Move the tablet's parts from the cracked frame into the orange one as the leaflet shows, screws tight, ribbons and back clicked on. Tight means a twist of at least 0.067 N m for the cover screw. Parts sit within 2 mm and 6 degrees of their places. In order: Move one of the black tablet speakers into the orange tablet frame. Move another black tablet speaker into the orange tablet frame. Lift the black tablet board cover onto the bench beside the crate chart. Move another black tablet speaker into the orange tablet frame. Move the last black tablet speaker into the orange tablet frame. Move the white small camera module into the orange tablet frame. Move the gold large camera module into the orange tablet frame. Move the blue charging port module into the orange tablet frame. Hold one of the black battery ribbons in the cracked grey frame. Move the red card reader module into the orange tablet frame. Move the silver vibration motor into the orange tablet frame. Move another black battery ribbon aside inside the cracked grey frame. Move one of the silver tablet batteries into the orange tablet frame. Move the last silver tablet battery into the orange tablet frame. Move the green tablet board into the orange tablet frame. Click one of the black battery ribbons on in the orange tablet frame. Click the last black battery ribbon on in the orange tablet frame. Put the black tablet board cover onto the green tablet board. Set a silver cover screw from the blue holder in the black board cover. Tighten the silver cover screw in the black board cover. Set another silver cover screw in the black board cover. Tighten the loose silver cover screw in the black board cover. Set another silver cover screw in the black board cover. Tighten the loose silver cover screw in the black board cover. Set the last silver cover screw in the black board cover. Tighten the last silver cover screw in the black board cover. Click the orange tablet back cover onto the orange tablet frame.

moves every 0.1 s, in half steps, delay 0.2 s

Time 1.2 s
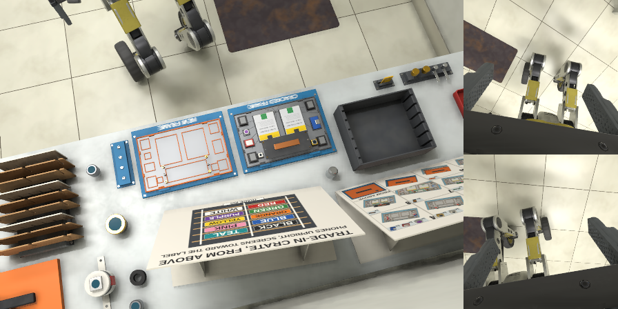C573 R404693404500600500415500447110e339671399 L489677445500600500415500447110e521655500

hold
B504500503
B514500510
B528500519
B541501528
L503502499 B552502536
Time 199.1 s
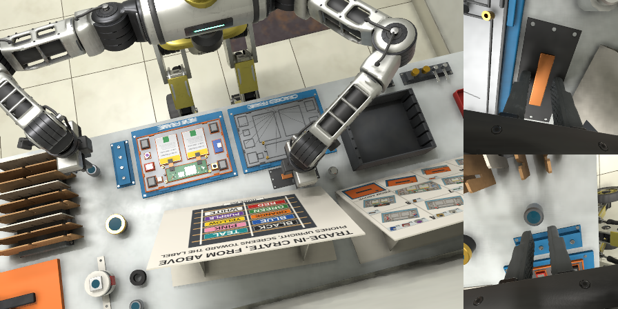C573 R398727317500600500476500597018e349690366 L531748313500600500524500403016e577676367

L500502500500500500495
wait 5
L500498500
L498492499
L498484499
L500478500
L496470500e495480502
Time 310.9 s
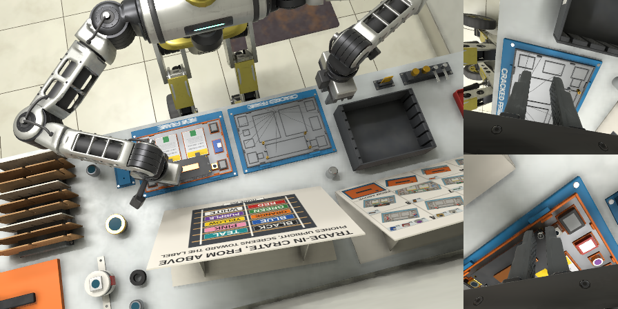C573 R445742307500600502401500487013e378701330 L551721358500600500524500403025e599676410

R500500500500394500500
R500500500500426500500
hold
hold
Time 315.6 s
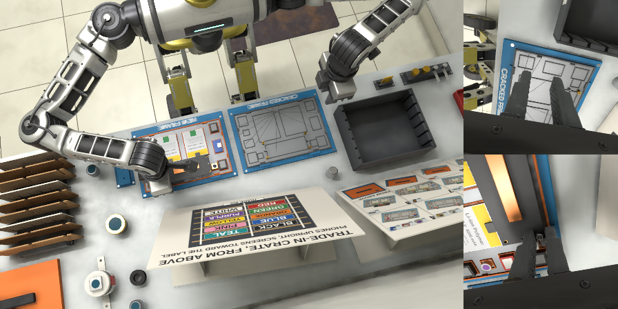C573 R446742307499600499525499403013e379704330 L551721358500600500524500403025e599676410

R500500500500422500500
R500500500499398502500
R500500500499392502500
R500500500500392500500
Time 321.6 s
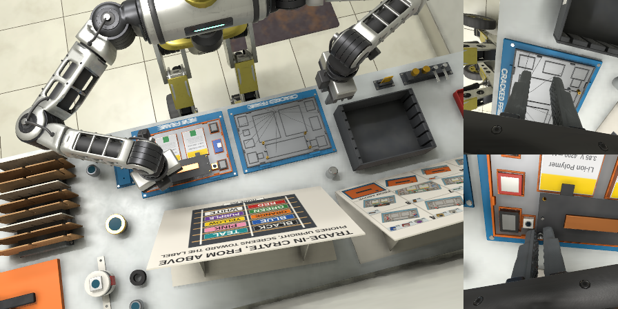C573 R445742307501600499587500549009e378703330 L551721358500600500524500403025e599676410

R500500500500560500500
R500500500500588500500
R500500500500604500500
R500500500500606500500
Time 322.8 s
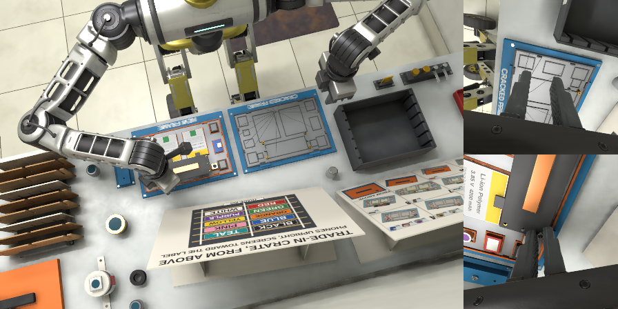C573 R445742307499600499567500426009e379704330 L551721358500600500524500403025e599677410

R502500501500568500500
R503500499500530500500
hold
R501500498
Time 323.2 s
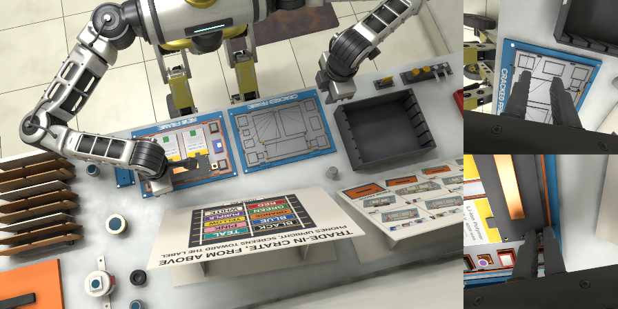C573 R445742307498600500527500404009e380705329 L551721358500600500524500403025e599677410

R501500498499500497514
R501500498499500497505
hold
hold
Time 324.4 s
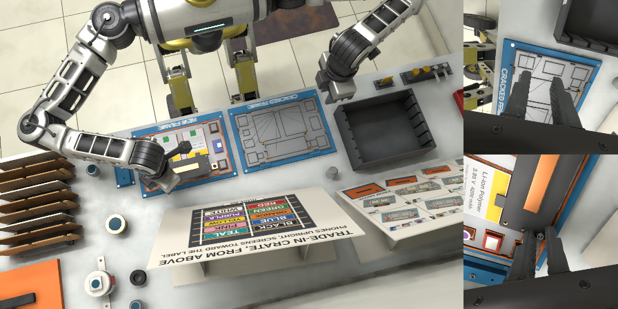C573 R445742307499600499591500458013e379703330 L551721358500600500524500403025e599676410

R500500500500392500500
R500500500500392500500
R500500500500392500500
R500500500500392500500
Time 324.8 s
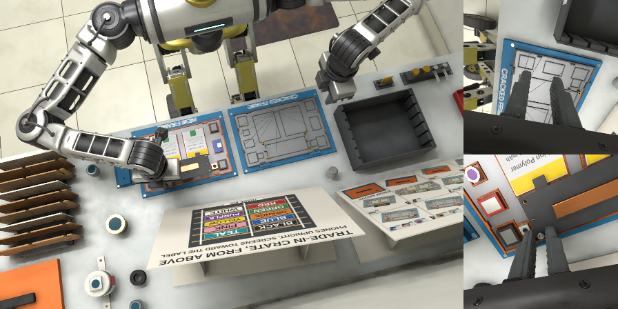C573 R445742307500600499596500527013e378703330 L551721358500600500524500403025e599676410

R500500500500392500500
R500500500500392500500
R500500500500392500500
R502500501500392500500
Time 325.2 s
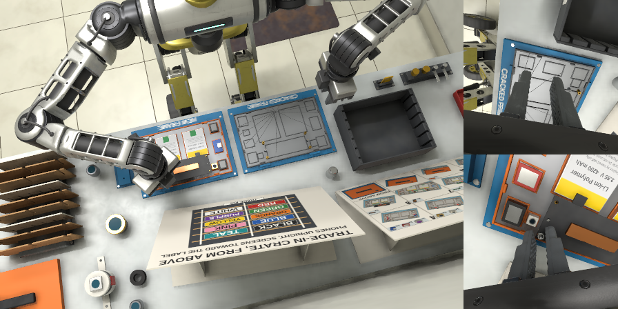C573 R445742307501600499548500588013e378703330 L551721358500600500524500403025e599676410

R502500501500392500500e498492499
R499500502500392500500
R499500502500392500500
R499500502500392500500
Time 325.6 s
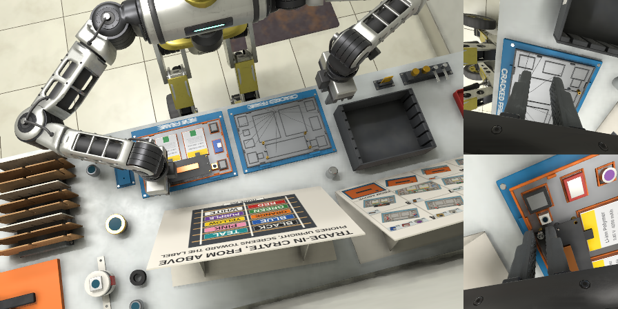C573 R446742307501600500470500595013e378701330 L551721358500600500524500403025e599676410

R500500500502392501500
R500500500502392501500
R500500500500392500500
R500500500500392500500
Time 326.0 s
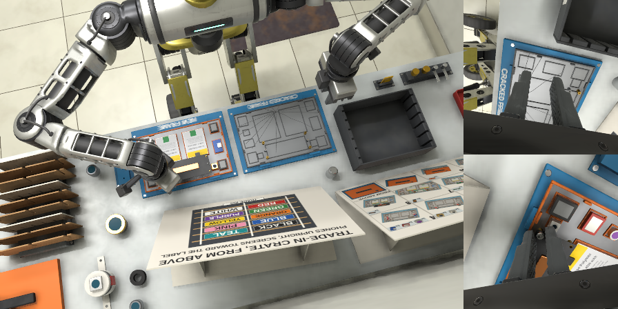C573 R445742307500600502411499545013e378701330 L551721358500600500524500403025e599676410

R498500499500392500500
R498500499500392500500
R500500500500394500500
R500500500500428500500
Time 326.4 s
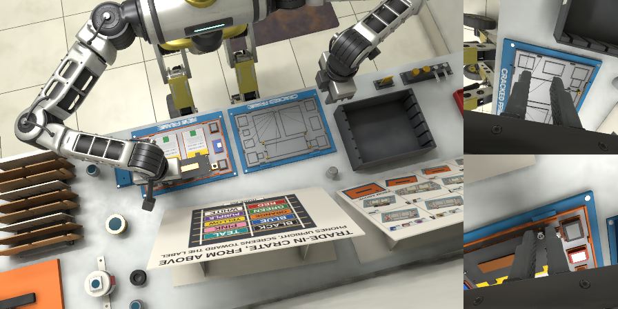C573 R445742307499600501406500467013e379701330 L551721358500600500524500403025e599676410

R500500500500470500500
hold
hold
R500500500500500500495
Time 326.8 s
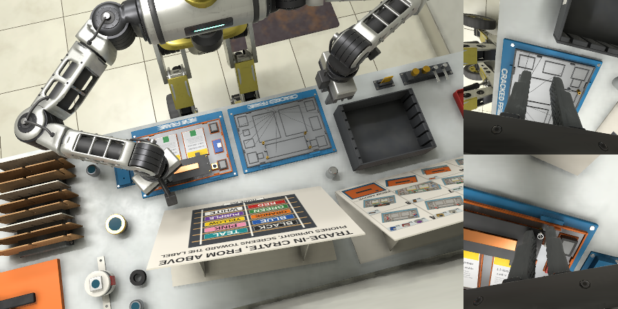C573 R445742307499600501428500431013e379701330 L551721358500600500524500403025e599676410

hold
hold
R500500500500502500497
R500500500500504500500
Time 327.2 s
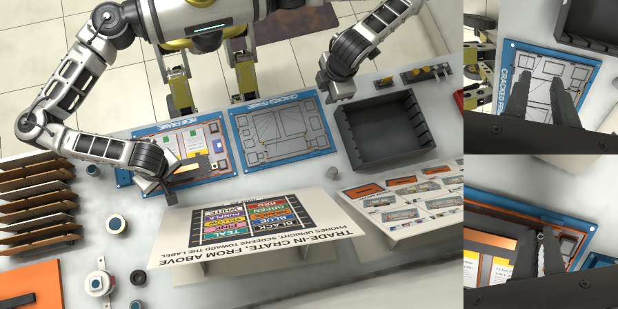C573 R445742307499600501428500431009e379701330 L551721358500600500524500403025e599676410

R500500500500536500500
R500500500500576500500e497494501
R500500500500578500500
R500500500500484500500
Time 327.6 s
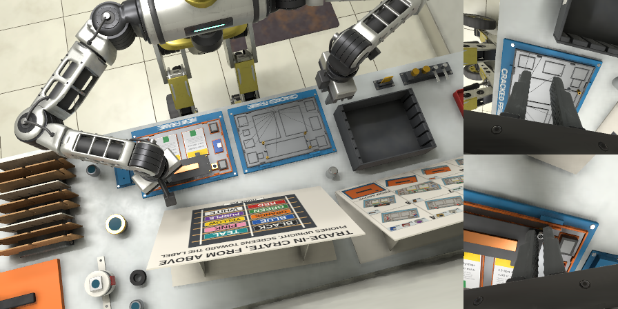C573 R445742307499600501416500445008e379701330 L551721358500600500524500403025e599676410

hold
hold
hold
hold
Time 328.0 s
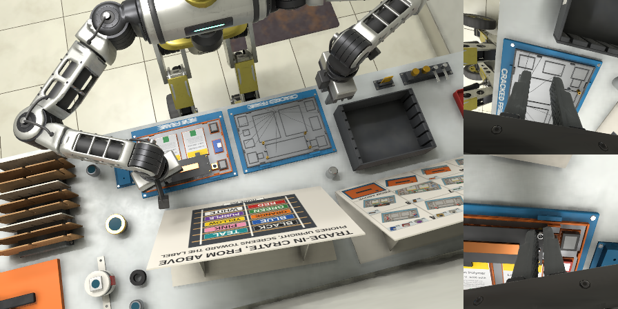C573 R445742308499600501415500447008e379701330 L551721358500600500524500403025e599676410

R500500500500504500500
R500500500500510500500
R500500500500514500500
R500500500500514500500
R500500500500510500500
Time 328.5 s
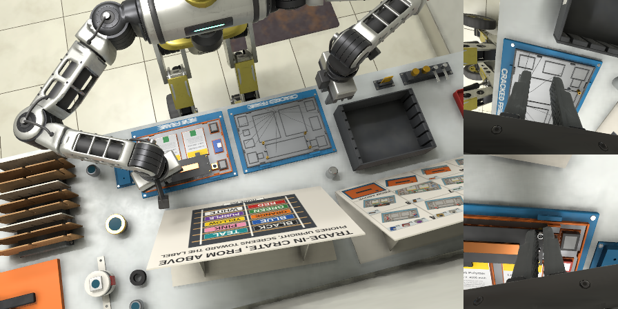C573 R445742308499600501413500451008e378701330 L551721358500600500524500403025e599676410

R500500500500506500500
R500498500500506500500
R500498500500506500500
R500498500500504500500
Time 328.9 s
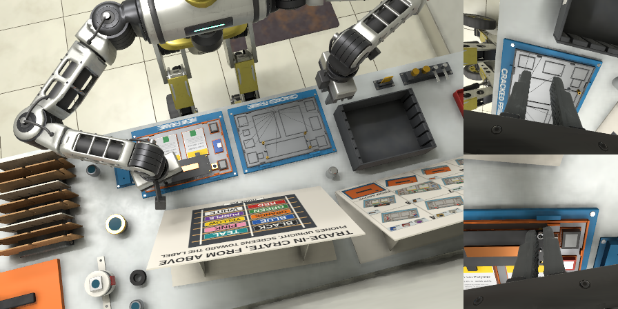C573 R445742307499600501410500457008e379701330 L551721358500600500524500403025e599676410

R500498500500504500500
R500498500500506500500
R500498500500506500500
R500498500500504500500
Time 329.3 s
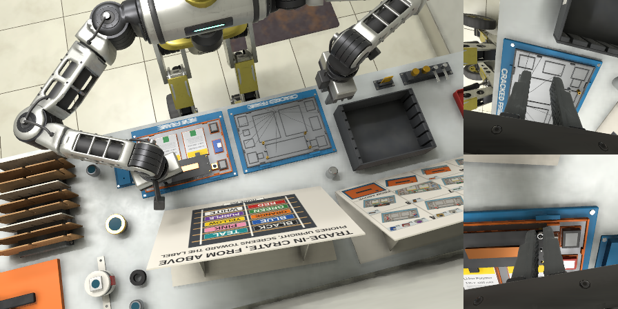C573 R445742308499600501408500460008e379701330 L551721358500600500524500403025e599676410

R500500500500504500500
R500500500500506500500
R500500500500506500500
R500500500500508500500
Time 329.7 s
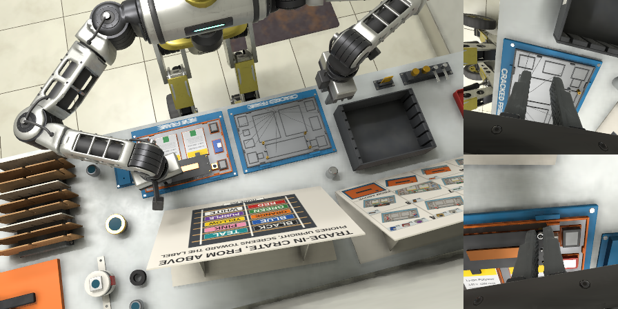C573 R445742308499600501407500463008e379701330 L551721358500600500524500403025e599676410

R500500500500510500500
R500500500500510500500
R500500500500508500500
R500500500500506500500
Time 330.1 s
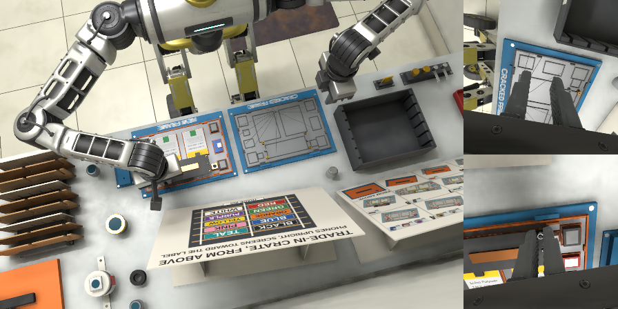C573 R445742307499600501405500468008e379701330 L551721358500600500524500403025e599676410

R500500500500504500500
R500500500500504500500
R500500500500506500500
R500500500500510500500
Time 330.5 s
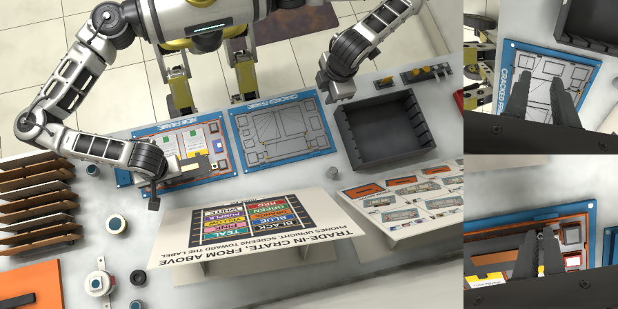C573 R445742307499600502404500472008e379701330 L551721358500600500524500403025e599676410

R500500500500512500500
R500500500500514500500
R500500500500514500500
R500500500500514500500
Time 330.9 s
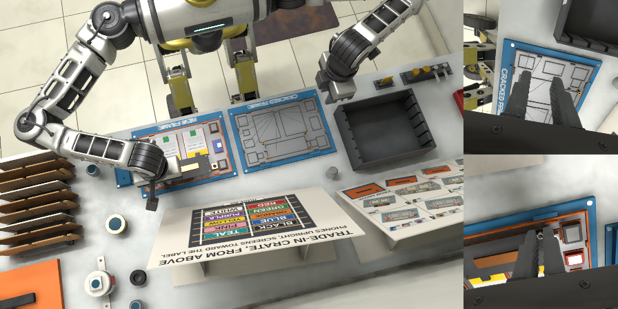C573 R445742308499600502402500479008e378701330 L551721358500600500524500403025e599676410

R500500500500514500500
R500500500500514500500
R500500500500512500500
R500500500500512500500
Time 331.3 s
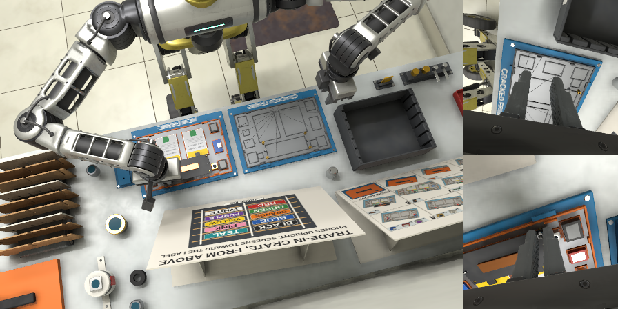C573 R445742308500600502400500490008e378701330 L551721358500600500524500403025e599676410

R500500500500514500500
R500500500500510500500
R500500500500506500500
R500500500500506500500
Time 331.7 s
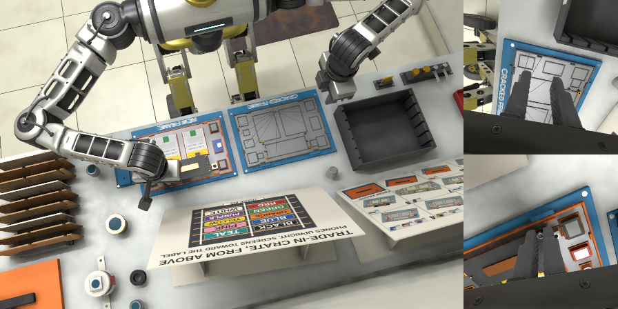C573 R445742308500600502400500498008e378701330 L551721358500600500524500403025e599676410

R498500499500506500500
R498500499500504500500
R498500499500504500500
R500500500500508500500
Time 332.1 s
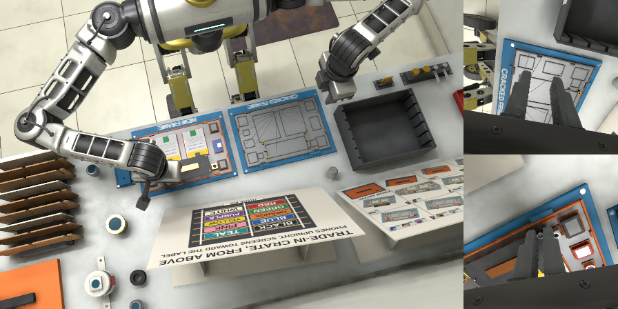C573 R445742308500600502400500502008e378701330 L551721358500600500524500403025e599676410

R498500499500514500500
R498500499500514500500
R498500499499514502500
R498500499499510502500
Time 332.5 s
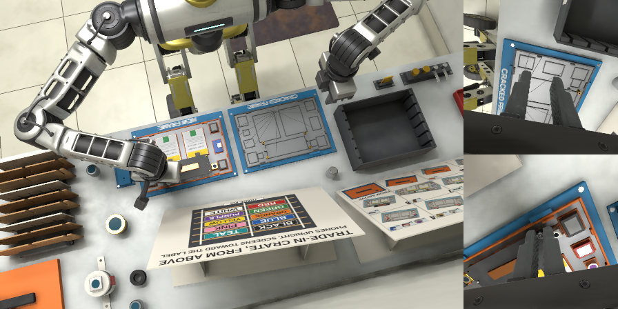C573 R445742307500600502400500509008e378701330 L551721358500600500524500403025e599676410

R498500499500506500500
R500500500500506500500
hold
R500500500500504500500
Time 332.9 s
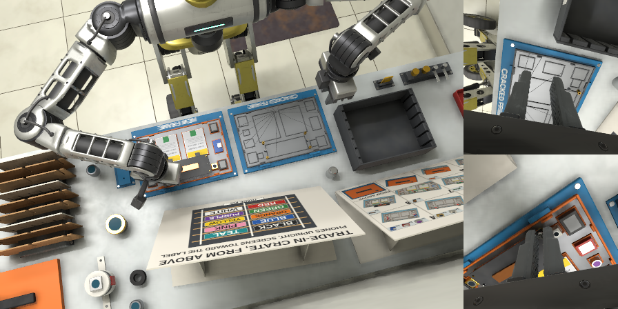C573 R445742307500600502401500515008e378701330 L551721358500600500524500403025e599676410

R500500500500506500500
R500500500500508500500
R500500500500512500500
R500500500500514500500
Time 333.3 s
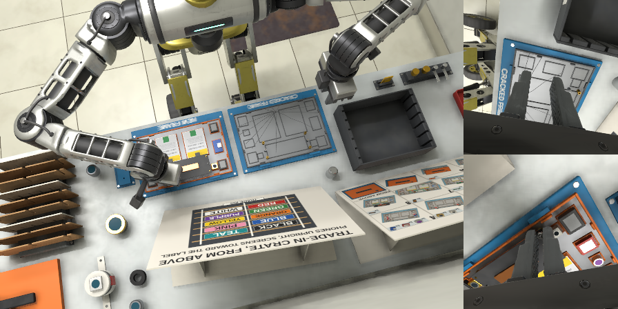C573 R445742307500600502402500519008e378701330 L551721358500600500524500403025e599676410

R500500500500514500500
R500500500500510500500
R500500500500506500500
R500500500500504500500
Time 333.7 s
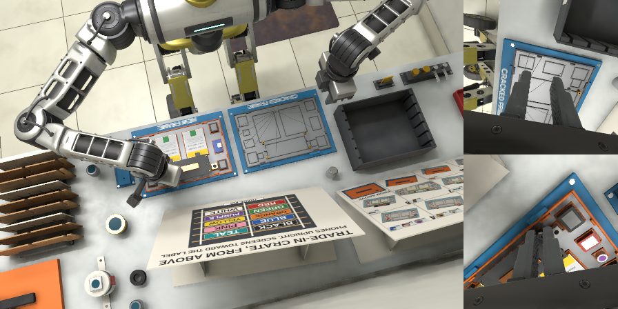C573 R445742307501600502404500528008e378701330 L551721358500600500524500403025e599676410

R500500500500504500500
R500500500500504500500
R500500500500506500500
R500500500500510500500
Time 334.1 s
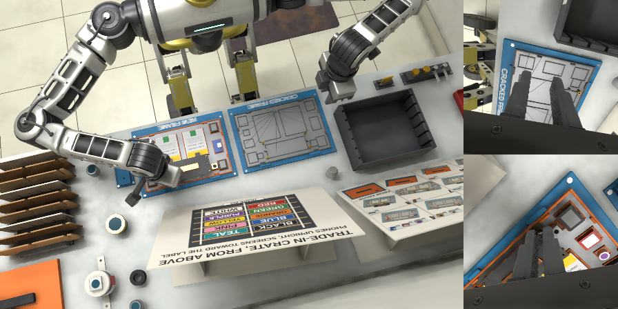C573 R445742307501600502405500531008e378702330 L551721358500600500524500403025e599676410

R500500500500512500500
R498500499500512500500
R498500499500512500500
R498500499499510502500
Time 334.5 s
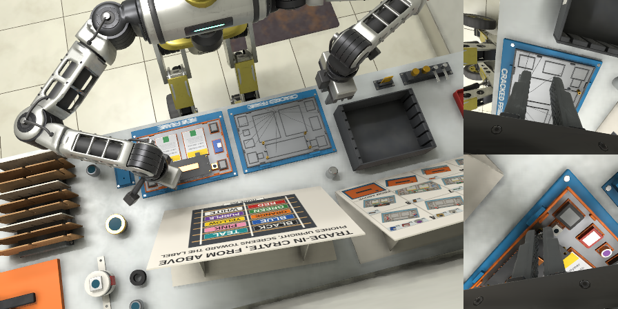C573 R446742307501600502408500539008e378702330 L551721358500600500524500403025e599676410

R500500500499508502500
R500500500500506500500
R500500500500504500500
R497500501500504500500
